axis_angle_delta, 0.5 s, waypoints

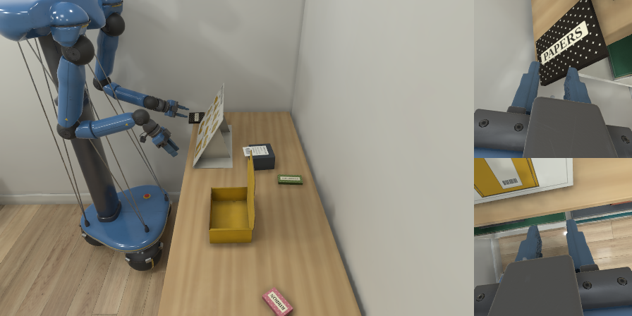R 390 -200 75, 57 0 -82, 1 -100 0, 35. L 388 253 48, 77 41 -49, -22 -55 -81, 35. Base. Camera 657 -1421 903, 2 81 -58, 100 -2 0

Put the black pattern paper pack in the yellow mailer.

right position: 0.0 0.0 0.0
left position: -1.3 -0.1 -3.8; rotation: 0.88 -0.41 -0.22 30.6
base: 0.0 0.0 0.0
